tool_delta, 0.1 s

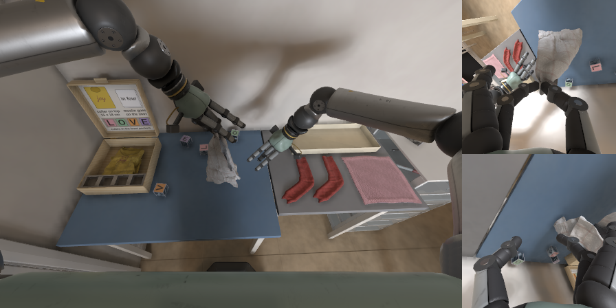R 145 582 444, -42 91 3, -64 -28 -71, 59, tips 0 -39 145, 23 102 129, 0 37 146, -23 102 129. L -50 357 370, 46 89 8, -78 36 51, 0, tips 0 12 144, 23 -78 145, 0 -6 145, -23 -89 140. Base. Head 0 52. Camera 1546, 0 79 61, 100 0 0

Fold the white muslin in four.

R504502497496494487501t500500500i500500500m500500500r500500500 L486494484504496500500t500491497i500500500m500512494r500500500 B500500500 E500500
